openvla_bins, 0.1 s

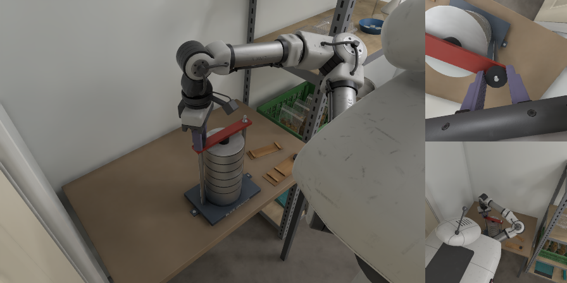R -31 -2 765, 2 74 67, -25 66 -71, 31. Base. Camera 809, -2 -73 -68

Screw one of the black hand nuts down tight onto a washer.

128 128 128 129 158 156 2 128 128 128
